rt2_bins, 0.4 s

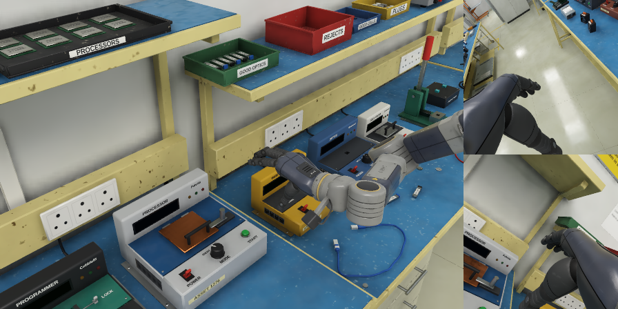R 376 -567 240, 0 -71 -70, 0 -70 71, 96, tips 15 -12 123, 21 106 124, 4 106 125, -13 107 122, -27 101 104. L 473 -9 386, -2 -18 -98, -100 -7 3, 96, tips 15 12 123, 21 -106 124, 4 -106 125, -13 -107 122, -28 -104 102. Camera 979 -38 836, -57 -61 -54, -72 69 -2

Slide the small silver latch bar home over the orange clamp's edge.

1 128 128 128 128 128 128 0 128 128 128 128 128 128 128 128 128 128 128 128 128 128 128 128 128 128 128 128 128 0 128 128 128 128 128 128 128 128 128 128 128 128 128 128 128
